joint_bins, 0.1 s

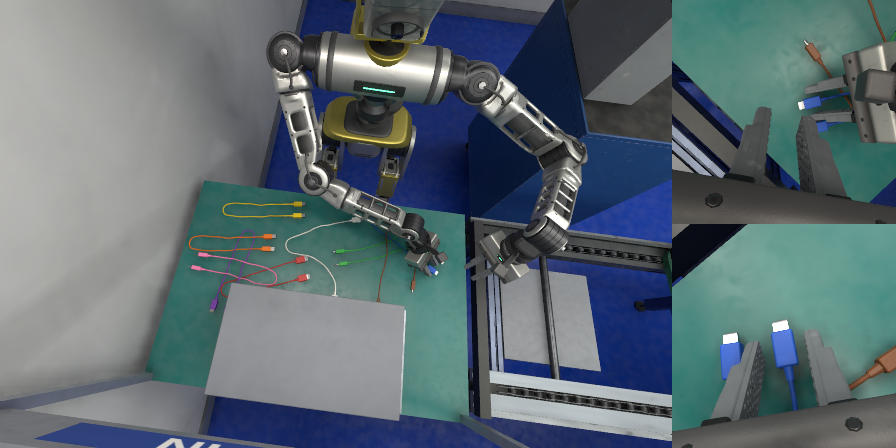R joints 49 -15 -84 60 36 -49 18, 406 259 17, 28 53 -80, 88 -47 0, 33. L joints 39 65 -30 106 83 -88 -26, 445 314 190, 19 -28 -94, -82 -57 0, 22. Torso joints 455. Base. Camera 667 -42 971, -35 -1 -94, -14 99 4

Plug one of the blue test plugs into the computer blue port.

128 129 128 129 128 128 128 0 128 128 128 128 128 128 128 50 128 128 128 128
